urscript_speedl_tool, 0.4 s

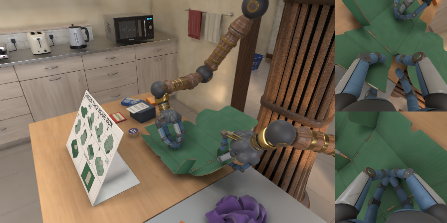R 33 671 837, 29 83 -47, -45 55 70, 3, tips 0 -18 178, 12 -6 177, 1 5 171, -11 -6 177. L 238 606 686, -34 77 54, -42 -64 65, 46, tips 0 31 179, 32 0 179, 0 -34 179, -32 0 179. Base. Camera 1487, -1 50 87, 100 1 0

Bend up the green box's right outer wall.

speedl(in_tool([0.000, 0.000, 0.000, 0.00, 0.00, 0.00]), a=5) # right
rq_move(247) # right
set_thumb([0.000, 0.000, 0.000]) # right
set_index([-0.001, 0.003, 0.000]) # right
set_middle([-0.003, 0.000, 0.000]) # right
set_ring([0.000, 0.000, 0.000]) # right
speedl(in_tool([0.029, 0.099, 0.045, 0.61, 0.00, 0.00]), a=5) # left
rq_move(200) # left
set_thumb([0.000, 0.000, 0.000]) # left
set_index([0.000, 0.000, 0.000]) # left
set_middle([0.000, 0.003, -0.002]) # left
set_ring([0.000, 0.000, 0.000]) # left
set_base([0.000, 0.000, 0.000])
